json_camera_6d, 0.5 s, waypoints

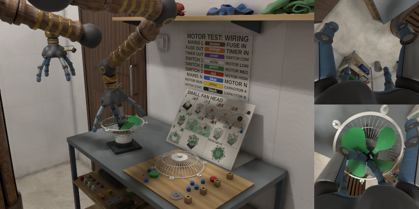R -186 86 1451, 15 91 39, 48 28 -83, 7, tips 0 -13 164, 129 0 170, 0 14 164, -129 0 170. L -570 -162 1663, 1 96 28, 77 17 -62, 195, tips 0 110 179, 110 0 179, 0 -110 179, -110 0 179. Base. Camera 634, -1 -96 -28
{"right": {"position": [-0.186, 0.086, 1.451], "rotation": [0.868, -0.306, 0.392, 0.475, 0.279, -0.834], "gripper": 0.007, "thumb": [0.000, -0.013, 0.164], "index": [0.129, 0.000, 0.170], "middle": [0.000, 0.014, 0.164], "ring": [-0.129, 0.000, 0.170]}, "left": {"position": [-0.570, -0.162, 1.663], "rotation": [0.641, -0.223, 0.735, 0.768, 0.172, -0.617], "gripper": 0.195, "thumb": [0.000, 0.110, 0.179], "index": [0.110, 0.000, 0.179], "middle": [0.000, -0.110, 0.179], "ring": [-0.110, 0.000, 0.179]}, "base": [0.000, 0.000, 0.000]}

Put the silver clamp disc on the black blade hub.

{"right": {"position": [-0.166, 0.065, 1.408], "rotation": [0.903, -0.274, 0.330, 0.406, 0.299, -0.864], "gripper": 0.029, "thumb": [0.000, -0.024, 0.163], "index": [0.143, 0.000, 0.160], "middle": [0.000, 0.024, 0.163], "ring": [-0.143, 0.000, 0.160]}, "left": {"position": [-0.570, -0.163, 1.662], "rotation": [0.640, -0.224, 0.734, 0.768, 0.173, -0.617], "gripper": 0.195, "thumb": [0.000, 0.110, 0.179], "index": [0.110, 0.000, 0.179], "middle": [0.000, -0.110, 0.179], "ring": [-0.110, 0.000, 0.179]}, "base": [0.000, 0.000, 0.000]}
